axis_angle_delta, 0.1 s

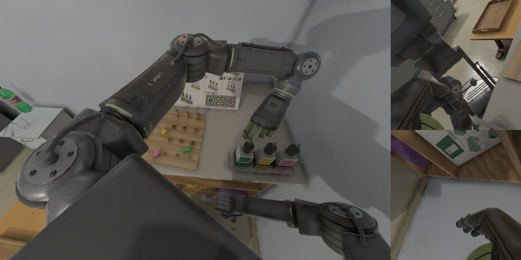R 242 -76 687, -36 -56 -75, 91 -4 -40, 96, tips 15 -12 123, 21 106 124, 4 106 125, -13 107 122, -28 104 102. L 433 66 1026, -1 -1 -100, 100 -7 -1, 52, tips 16 -13 125, 24 -80 126, 7 -80 125, -10 -41 66, -21 -40 59. Base. Head 37 53. Camera 84 47 1425, 47 36 -80, 61 -79 0

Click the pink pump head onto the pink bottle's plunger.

right position: 0.0 0.0 0.0; rotation: 0.96 -0.10 0.26 0.1; thumb: 0.0 0.0 0.0; index: 0.0 0.0 0.0; ring: 0.0 0.0 0.0
left position: -0.1 0.0 0.0; rotation: 0.89 -0.43 0.11 0.1; gripper: 5.2; thumb: 0.0 0.0 0.0; index: 0.0 0.0 0.0; middle: 0.0 0.0 0.0; little: 0.0 0.0 0.0
base: -0.3 -1.5 4.9
